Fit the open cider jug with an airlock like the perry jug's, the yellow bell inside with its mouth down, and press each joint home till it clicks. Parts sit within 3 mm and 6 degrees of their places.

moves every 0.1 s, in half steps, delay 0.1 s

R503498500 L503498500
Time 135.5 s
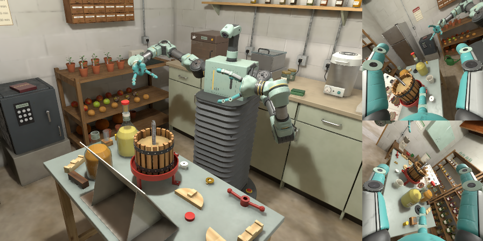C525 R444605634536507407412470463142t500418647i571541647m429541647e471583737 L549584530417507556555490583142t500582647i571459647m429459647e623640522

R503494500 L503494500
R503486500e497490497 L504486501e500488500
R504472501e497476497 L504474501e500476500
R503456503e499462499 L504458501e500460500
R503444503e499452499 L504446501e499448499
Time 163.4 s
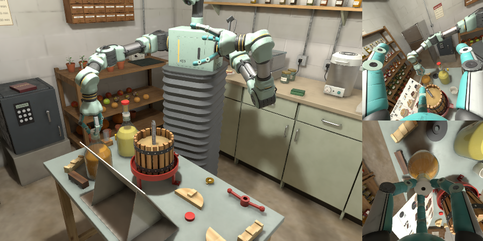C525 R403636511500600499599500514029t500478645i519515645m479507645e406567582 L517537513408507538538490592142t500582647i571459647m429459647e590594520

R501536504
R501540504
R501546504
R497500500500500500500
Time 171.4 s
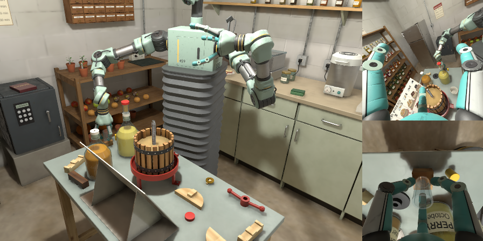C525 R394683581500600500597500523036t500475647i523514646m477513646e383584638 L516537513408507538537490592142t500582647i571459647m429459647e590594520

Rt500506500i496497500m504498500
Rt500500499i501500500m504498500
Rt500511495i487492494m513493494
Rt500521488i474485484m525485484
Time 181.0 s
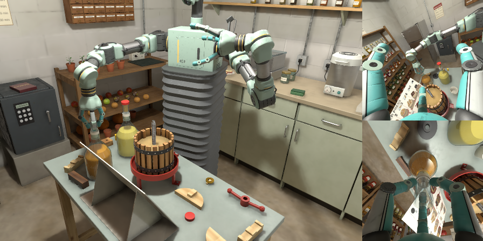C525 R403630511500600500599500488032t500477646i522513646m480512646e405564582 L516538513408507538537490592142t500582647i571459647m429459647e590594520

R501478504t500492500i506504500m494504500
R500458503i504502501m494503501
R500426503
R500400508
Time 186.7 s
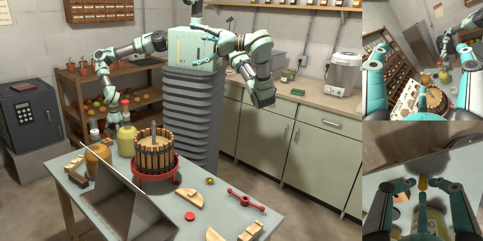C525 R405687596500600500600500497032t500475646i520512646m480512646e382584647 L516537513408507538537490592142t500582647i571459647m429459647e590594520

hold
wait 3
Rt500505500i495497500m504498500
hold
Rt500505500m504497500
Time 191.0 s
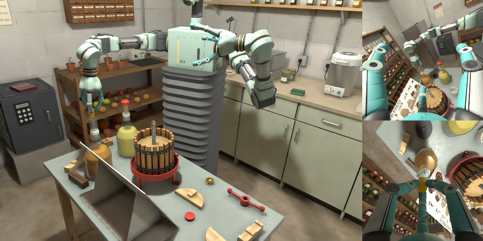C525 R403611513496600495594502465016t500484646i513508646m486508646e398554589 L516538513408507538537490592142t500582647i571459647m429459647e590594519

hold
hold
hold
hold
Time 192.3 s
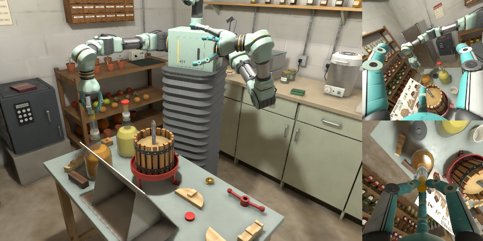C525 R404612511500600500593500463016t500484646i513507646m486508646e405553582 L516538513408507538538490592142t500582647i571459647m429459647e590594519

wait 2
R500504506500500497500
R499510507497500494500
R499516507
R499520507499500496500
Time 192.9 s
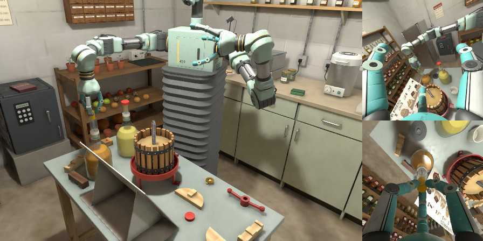C525 R404612511501600500593499463016t500484646i513507646m486508646e404554583 L516538513408507538538490592142t500582647i571459647m429459647e590594519

R500520506
R499520504
R500512503
hold
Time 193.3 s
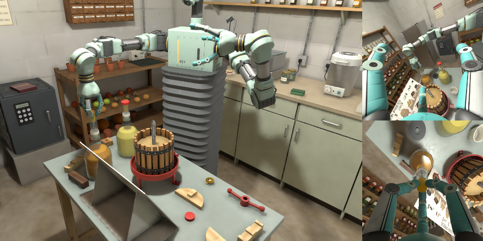C525 R403616512503600499593497463016t500484646i513507646m486508646e403556583 L516538513408507538537490592142t500582647i571459647m429459647e590594519

hold
hold
Rt500506498i494496497m506495497
R501496504t500502499i498499499m502498499
Rt500499500i501500500m499500500
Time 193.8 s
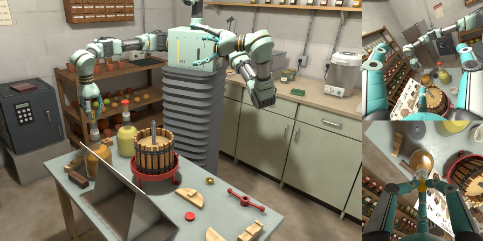C525 R403617511503600499593497463016t500483646i513507646m486508646e404557583 L516538513408507538538490592142t500582647i571459647m429459647e590594519

R501494504t500498500i502501500m498501500
Rt500497500i503501500m497502500
R501490504t500496500i504502500m496502500
R501482504t500489500i511506500m490506500
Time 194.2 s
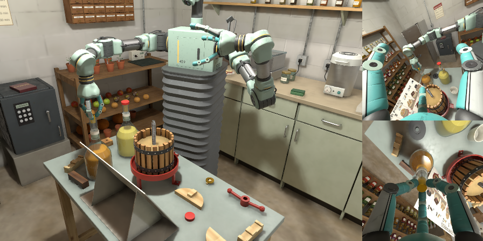C525 R403617511503600499593497463021t500481647i515508647m484509646e403557583 L516538513408507538537490592142t500582647i571459647m429459647e590594519

R501466504499500501500t500485500i514509500m487508500
R511442508490504504500
R523424514482510507500
R538426521470514510500
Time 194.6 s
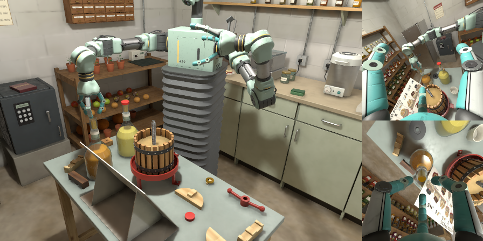C525 R404612512502600498593498462048t500467647i528516647m473515647e403554584 L516538513408507538538490592142t500582647i571459647m429459647e590594519

R547440527463518512500
R554458528459520513500
R555470526458522512500
R557476525456520510500
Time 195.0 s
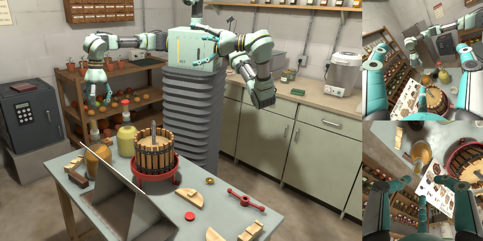C525 R410602514494598480589496455054t500465647i530518647m470517647e395552594 L516537513408507538538490592142t500582647i571459647m429459647e590594519

R557480525456520507500
R557480525456518507500
R554484525459518505500
R545484519465514504500
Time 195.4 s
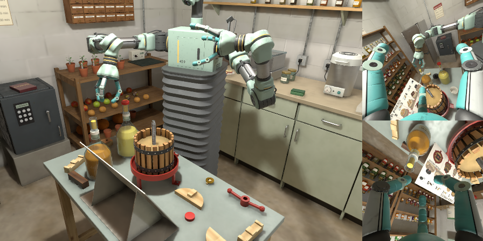C525 R419599517486590459584489447054t500465647i530518647m470517647e390556601 L516538513408507538538490592142t500582647i571459647m429459647e590594519

R533488515473510502500
hold
hold
R504498504
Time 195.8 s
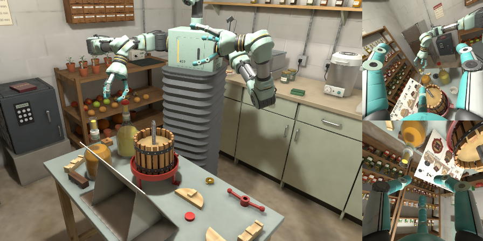C525 R424597519481582446581482444054t500465647i531518647m470517647e389558603 L516537513408507538538490592142t500582647i571459647m429459647e590594519

hold
hold
hold
B501502500
B503508502
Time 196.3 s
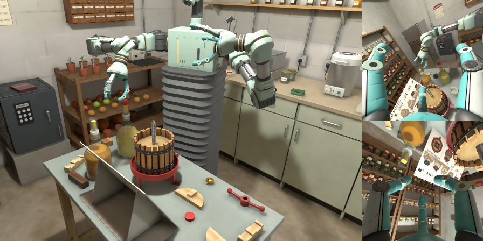C525 R425597519481581445581481444054t500465647i531518647m470517647e389558603 L516538513408507538538490592142t500582647i571459647m429459647e590594519

B506518504
B510527505
B514536507
B517544509
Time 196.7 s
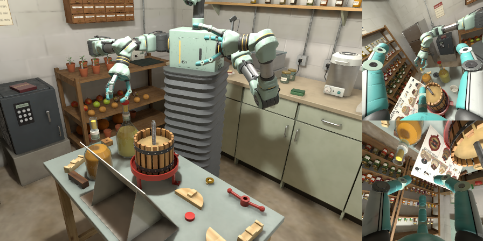C525 R429597515482581444581480445054t500465647i531518647m470517647e394558597 L521537509408508537537490593142t500582647i571459647m429459647e596594515

B519551511
B520556512
B521560512
B523563513
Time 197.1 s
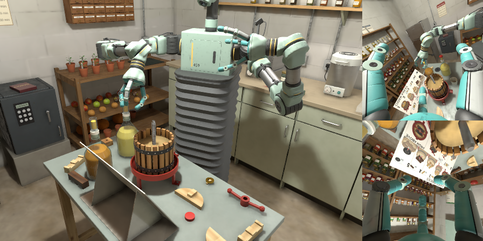C525 R450597495483581444583481447054t500465647i531518647m470517647e411558577 L542538491406507534534490594142t500582647i571459647m429459647e616594502

B524564513
B523564513
B522562513
B522559513
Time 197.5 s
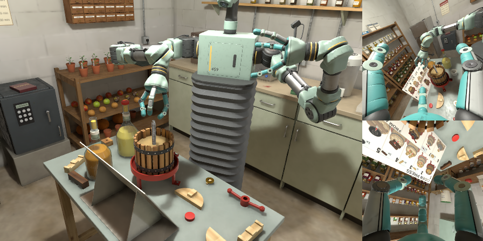C525 R476597472485581444585481450054t500465647i531518647m470517647e434558553 L567538472405507531530490595142t500582647i571459647m429459647e641594485

B521555512
B518549510
B515542508
B512534507
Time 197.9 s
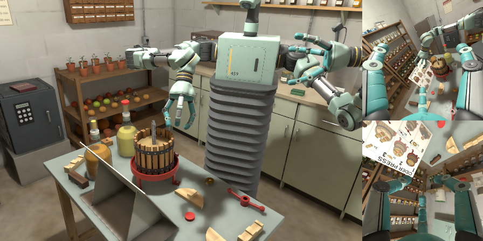C525 R500597452487581443586481453054t500465647i530518647m470517647e454558532 L592538456404507528527490596142t500582647i571459647m429459647e664594471

B510525505
B506515503
B502507501
hold
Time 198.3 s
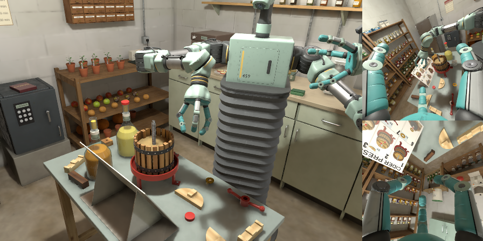C525 R511597444488581443587481455054t500465647i531518647m470517647e464558523 L603538449404507526525490596142t500582647i571459647m429459647e674594465

hold
hold
hold
hold
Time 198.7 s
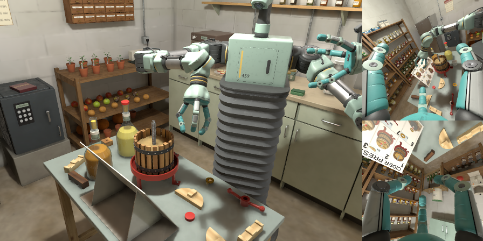C525 R510597445488581443587481455054t500465647i531518647m470517647e465558523 L602537450404507526525490596142t500582647i571459647m429459647e675594465

R503516500504500499500 L503498500
R501536502509500498500
R498570501515500496500
R497598500522500496500
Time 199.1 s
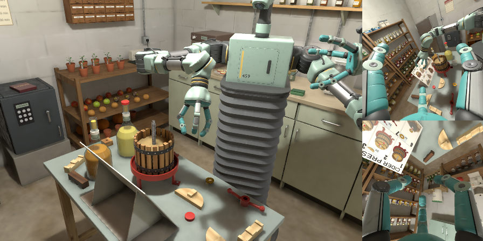C525 R511599444488582445587482454054t500465647i531518647m470517647e465559522 L603538449404507526525490596142t500582647i571459647m429459647e675594465

R499624498528502493500
R500638497532502493500
R502644496532500493500
R502646499532500493500
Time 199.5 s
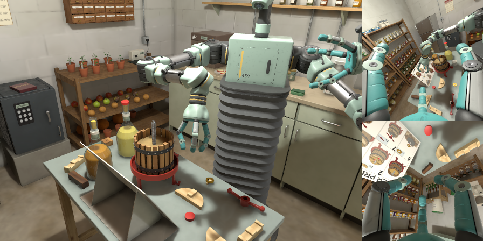C525 R511617443491590457586485451054t500465647i531518647m470517647e468568520 L602537449404507526525490596142t500582647i571459647m429459647e675594465

R502646499532500493500e540568474
R500646500532500493500e548564467
R499646498532500493500
R500646497532500493500
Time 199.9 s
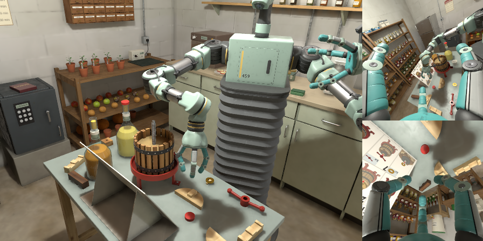C525 R511641443495596474586491449054t500465647i531518647m470517647e473579516 L602537449404507526525490596142t500582647i571459647m429459647e675594465

R500642497531502494500
R502634499529502495500
R500608500525500496500
R500580503518500496500
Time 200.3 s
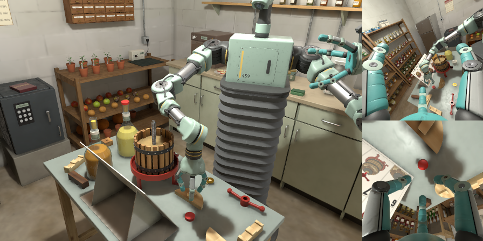C525 R511665442498600492585497448054t500465647i530518647m470517647e484590510 L602537449404507526525490596142t500582647i571459647m429459647e675594465

R500546503
hold
hold
hold
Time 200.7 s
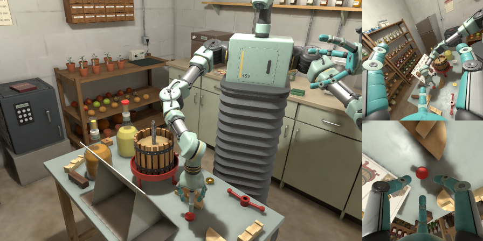C525 R512676442500600500585500448054t500465647i531518647m470517647e491594507 L603537449404507526525490596142t500582647i571459647m429459647e675594465

L498498504
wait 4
R498496501
hold
hold
